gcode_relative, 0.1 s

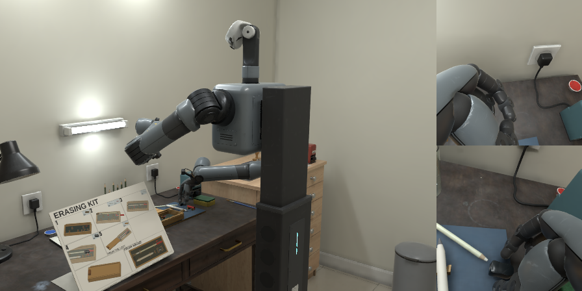R 544 -135 29, 4 26 -96, 90 -44 -9, 16, tips 17 23 123, 26 69 125, 6 44 75, -13 40 66. L 621 -37 249, -21 -62 -76, -92 -12 36, 0, tips 17 -38 107, 24 -50 109, 6 -44 69, -13 -41 61. Base. Camera -901 1301 696, 64 -75 -19, -76 -65 0

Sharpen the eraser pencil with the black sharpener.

T1 G91 G1 X0.0 Y0.0 Z-2.1 A0.0 B0.0 C0.0 S16.0
T2 G91 G1 X0.0 Y0.0 Z0.0 A0.0 B0.0 C0.0 S0.5
